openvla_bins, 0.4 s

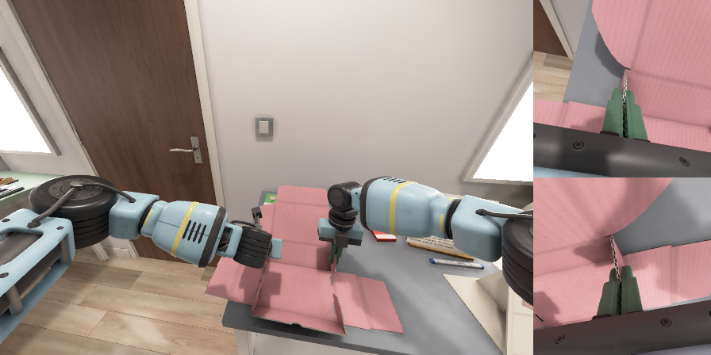R 203 245 538, -3 95 32, 98 9 -16, 2. L -3 218 567, 13 35 93, 98 9 -17, 2. Base. Camera 529, 0 -88 -47

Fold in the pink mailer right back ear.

128 128 128 128 128 128 1 128 128 128 129 128 128 102 128 128 128
